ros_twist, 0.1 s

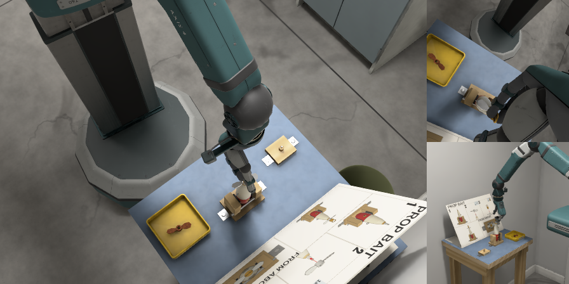R 602 103 187, 60 -5 -80, -80 6 -60, 21, tips 16 8 125, 20 43 118, 4 45 116. Camera 821 -70 1022, -35 18 -92, 50 87 -2

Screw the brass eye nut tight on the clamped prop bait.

twist: {linear: {x: -0.005, y: 0.004, z: 0.001}, angular: {x: -0.03, y: 0.02, z: -1.81}}
gripper: {position: 0.020}
thumb: {thumb_x: 0.000, thumb_y: 0.000, thumb_z: 0.000}
index: {index_x: 0.000, index_y: 0.000, index_z: 0.000}
middle: {middle_x: 0.004, middle_y: -0.015, middle_z: 0.008}
